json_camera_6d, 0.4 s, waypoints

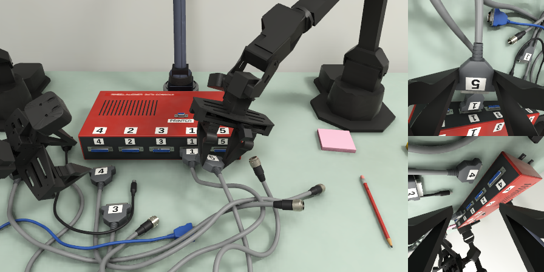R -224 35 593, 45 8 89, -55 -76 35, 60. L 18 44 609, -36 84 40, -88 -18 -43, 40. Camera 480, 1 -81 -59
{"right": {"position": [-0.224, 0.035, 0.593], "rotation": [-0.706, 0.643, 0.297, -0.548, -0.762, 0.346], "gripper": 0.060}, "left": {"position": [0.018, 0.044, 0.609], "rotation": [0.292, 0.515, -0.806, -0.885, -0.175, -0.432], "gripper": 0.040}}

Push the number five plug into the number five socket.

{"right": {"position": [-0.302, 0.023, 0.618], "rotation": [-0.391, 0.901, -0.191, -0.896, -0.325, 0.302], "gripper": 0.060}, "left": {"position": [0.041, 0.050, 0.627], "rotation": [0.074, 0.821, -0.566, -0.992, 0.004, -0.124], "gripper": 0.036}}
